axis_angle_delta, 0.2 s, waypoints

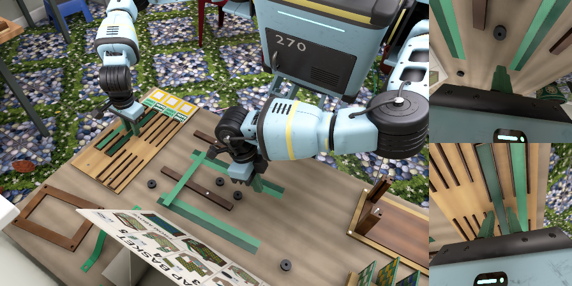R 473 -399 20, 0 0 -100, 1 -100 0, 27. L 472 55 67, -2 39 -92, -100 -7 0, 0. Base. Camera 881 183 758, -53 -34 -78, -54 84 0

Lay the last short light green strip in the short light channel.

right position: 0.1 0.5 2.3; gripper: 3.2
left position: 0.0 0.0 0.0; rotation: 0.77 0.03 0.63 0.7; gripper: 0.0
base: 0.0 0.0 0.0
